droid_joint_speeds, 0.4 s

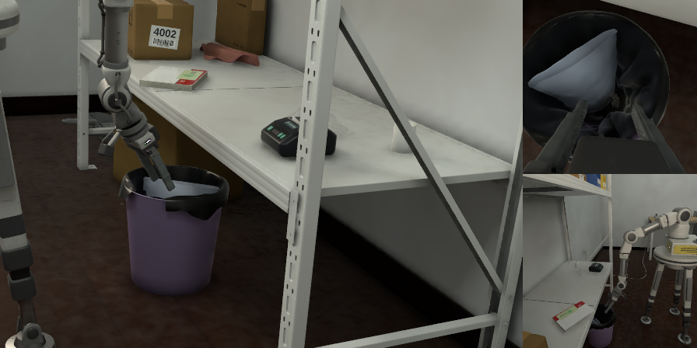R joints -16 105 10 70 19 -27 -21, 512 189 273, 49 10 -86, 20 -98 0, 60. Torso joints 128. Camera -74 -1424 878, 44 84 -32, 90 -44 8

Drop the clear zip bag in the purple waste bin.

[0.09, -0.62, 0.09, 0.98, -0.01, -0.37, 0.04, 0.25, 0.002]
